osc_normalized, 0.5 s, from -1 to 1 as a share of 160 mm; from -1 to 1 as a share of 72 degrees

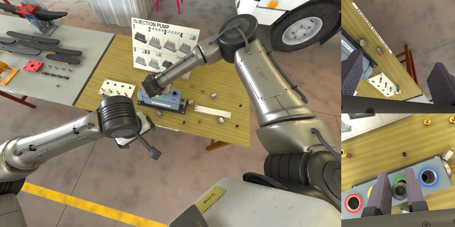R 551 -240 224, 34 -57 -75, -86 -50 -1, 23. L 348 5 358, 0 0 -100, 0 100 0, 94. Base. Camera 207 -33 786, 31 -22 -93, -57 -82 0

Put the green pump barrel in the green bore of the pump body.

[0.020, -0.017, -0.111, 0.000, 0.000, 0.000, 1.00, 0.000, 0.000, 0.000, 0.000, 0.000, 0.000, -1.00, 0.000, 0.000, 0.000]
